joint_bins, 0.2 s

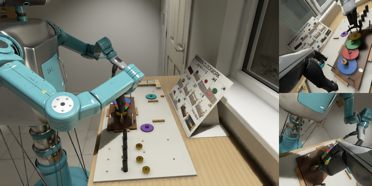R joints 62 32 -58 88 95 -86 -67, 439 -110 105, 0 -1 -100, -41 91 -1, 4, tips 17 32 124, 16 59 125, 6 45 63. L joints 45 45 -47 128 41 -83 37, 436 152 135, 0 0 -100, -91 42 0, 80, tips 15 1 124, 24 -94 125, 6 -94 125. Torso joints 361. Base. Camera 480 -863 564, 5 89 -45, 100 -6 -1

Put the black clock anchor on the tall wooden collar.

129 127 128 126 129 126 125 0 128 128 128 128 128 128 128 128 128 128 128 128 128 128 128 128 213 128 128 128 128 128 128 128 128 128 128 128 128 128
